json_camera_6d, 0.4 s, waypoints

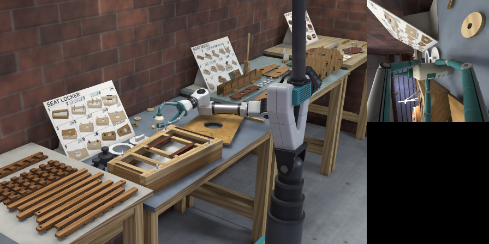R -122 3 2384, -76 46 -47, 48 87 8, 54, tips 0 -33 199, 27 14 198, -31 18 199. Base. Camera 971, 1 -93 -37
{"arm": {"position": [-0.122, 0.003, 2.384], "rotation": [-0.447, 0.160, 0.880, 0.477, 0.875, 0.083], "gripper": 0.054, "thumb": [0.000, -0.033, 0.199], "index": [0.027, 0.014, 0.198], "middle": [-0.031, 0.018, 0.199]}, "base": [0.000, 0.000, 0.000]}

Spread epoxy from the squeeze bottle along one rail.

{"arm": {"position": [-0.122, -0.026, 2.373], "rotation": [-0.447, 0.162, 0.880, 0.478, 0.875, 0.082], "gripper": 0.039, "thumb": [0.000, -0.027, 0.197], "index": [0.019, 0.016, 0.197], "middle": [-0.019, 0.008, 0.196]}, "base": [0.000, 0.000, 0.000]}
